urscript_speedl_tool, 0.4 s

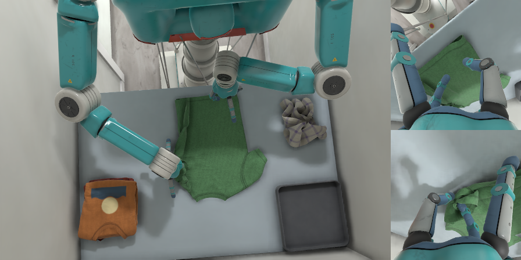R -83 1100 14, 1 100 -4, 99 -1 10, 11, tips 0 -12 123, 93 0 112, 0 13 123, -96 0 109. L 104 1063 258, 8 98 -16, 96 -3 28, 38, tips 0 26 123, 96 0 108, 0 -26 123, -96 0 108. Base. Camera 1932, 0 99 13, 100 0 0

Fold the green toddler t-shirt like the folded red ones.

speedl(in_tool([0.000, 0.000, 0.000, 0.00, 0.00, 0.00]), a=5) # right
rq_move(254) # right
set_thumb([0.000, 0.018, 0.000]) # right
set_index([0.000, 0.000, 0.000]) # right
set_middle([0.000, -0.015, 0.001]) # right
set_ring([0.000, 0.000, 0.000]) # right
speedl(in_tool([0.000, 0.000, 0.000, 0.00, 0.00, 0.00]), a=5) # left
rq_move(178) # left
set_thumb([0.000, 0.000, 0.000]) # left
set_index([0.000, 0.000, 0.000]) # left
set_middle([0.000, 0.000, 0.000]) # left
set_ring([0.000, 0.000, 0.000]) # left
set_base([0.000, 0.000, 0.000])
